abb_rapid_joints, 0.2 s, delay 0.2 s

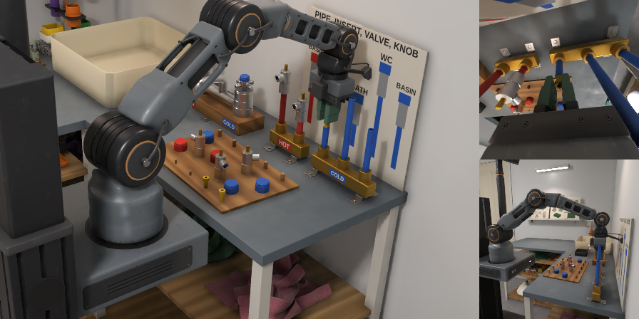R joints -5 47 66 1 67 4, 634 52 914, 0 1 -100, 1 -100 -1, 13. Torso joints 450. Base. Camera -546 -1057 1667, 56 67 -48, 79 -62 5
MoveAbsJ [-4.9,46.9,66.4,0.7,66.7,4.3], vmax, fine, tool0;
g_MoveTo 13.2;
Set_torso [450.4];
Set_base [0.0,0.0,0.0];

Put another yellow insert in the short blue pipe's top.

MoveAbsJ [-4.9,47.7,66.9,0.7,65.4,4.3], vmax, fine, tool0;
g_MoveTo 8.3;
Set_base [-0.1,0.0,0.0];
